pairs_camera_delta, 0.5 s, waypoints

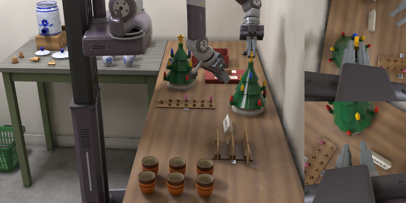R 280 -91 1637, 54 52 66, 59 33 -74, 20. L 405 -192 1701, -7 96 -26, -99 -3 14, 7. Base. Camera 805, -3 -90 -42

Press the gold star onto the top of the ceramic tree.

R: position x=+0 y=+0 z=+0 rotation rx=+0.0 ry=-0.6 rz=-0.2 | L: rotation rx=+0.2 ry=+0.0 rz=+0.1 grip=-7 | base forward=+0 left=+0 turn_left=+0.0
